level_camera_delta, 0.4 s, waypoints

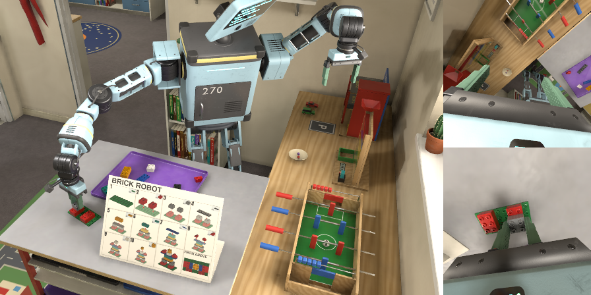R -552 1129 1151, 1 100 0, -82 1 57, 30. L 463 664 1365, 0 100 0, -97 0 -24, 110. Base. Camera 1175, 1 59 81, 100 -3 0

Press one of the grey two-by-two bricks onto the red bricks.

R500501500500500500470 L500499500500500500500 B500500500
